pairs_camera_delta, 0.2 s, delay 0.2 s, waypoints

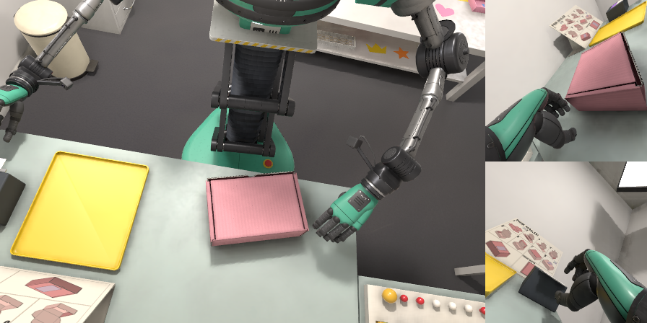R -590 -63 718, -17 99 -2, 4 -1 -100, 24, tips 15 20 124, 15 74 125, 6 43 74, -10 40 66, -21 39 60. L 203 148 736, -28 55 79, 70 -44 56, 34, tips 15 -23 124, 21 -72 125, 4 -71 125, -12 -72 122, -28 -74 109. Base. Camera 1524, 10 -42 -90

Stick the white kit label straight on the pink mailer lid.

R: position x=-1 y=-1 z=+1 rotation rx=+0.3 ry=+0.1 rz=+0.3 grip=+1 thumb thumb_x=+0 thumb_y=+0 thumb_z=+0 index index_x=+0 index_y=+0 index_z=+0 middle middle_x=+0 middle_y=+0 middle_z=+1 ring ring_x=+1 ring_y=+0 ring_z=+0 little little_x=+0 little_y=+0 little_z=+0 | L: position x=+7 y=-11 z=-16 rotation rx=+3.2 ry=+3.9 rz=+3.5 grip=+1 thumb thumb_x=+0 thumb_y=+0 thumb_z=+0 index index_x=+0 index_y=+1 index_z=+0 middle middle_x=+0 middle_y=+0 middle_z=+0 ring ring_x=+0 ring_y=-1 ring_z=+0 little little_x=+0 little_y=-1 little_z=+0 | base forward=+0 left=+0 turn_left=+0.0
